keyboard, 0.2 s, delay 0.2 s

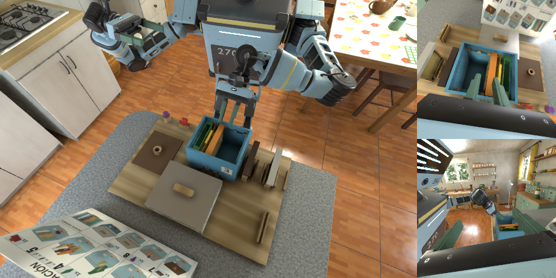R -195 364 642, 92 7 -39, -38 -16 -91, 110. L 49 551 435, -28 74 -61, -91 0 41, 26. Base. Camera 743, -2 84 55, 100 2 0

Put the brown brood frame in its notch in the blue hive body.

L> d35 f12 s18
